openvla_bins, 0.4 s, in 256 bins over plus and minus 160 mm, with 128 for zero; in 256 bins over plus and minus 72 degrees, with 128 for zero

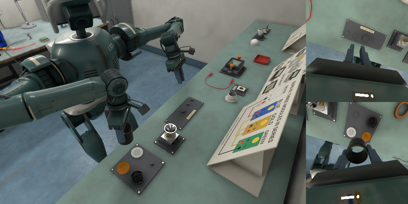R -101 103 630, 3 75 67, -12 66 -74, 57. L 139 -109 894, 32 81 48, -52 58 -63, 18. Base. Camera 671, -3 -75 -66

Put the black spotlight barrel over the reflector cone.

170 114 153 128 128 128 126 128 128 128 128 128 128 43 128 128 128
